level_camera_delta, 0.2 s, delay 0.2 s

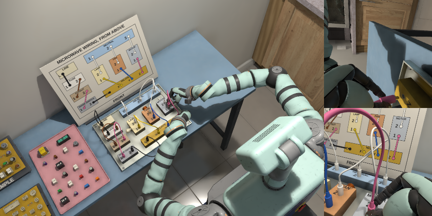R -42 1219 681, -54 78 -32, -56 -4 83, 2, tips 12 29 104, 14 48 107, 6 38 54. L -1 1216 615, -39 76 52, -78 3 -62, 2, tips 14 -29 104, 14 -48 106, 6 -38 53. Base. Camera 1289, -6 88 47, 100 6 0

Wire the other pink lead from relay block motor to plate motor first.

R500502498500500500498t501508498i502491498m500500501 L499505498498500500498t501490497i501510496m500500500 B500500500
